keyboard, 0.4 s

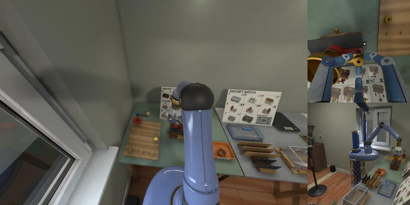R 149 640 499, 0 100 -1, -73 1 68, 31, tips 0 -24 146, 20 12 146, -21 12 147. Base. Head 0 42. Camera 783, 0 67 74, 100 0 0

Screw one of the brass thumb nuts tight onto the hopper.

> x8 index 0 -1 0 middle 5 -4 0
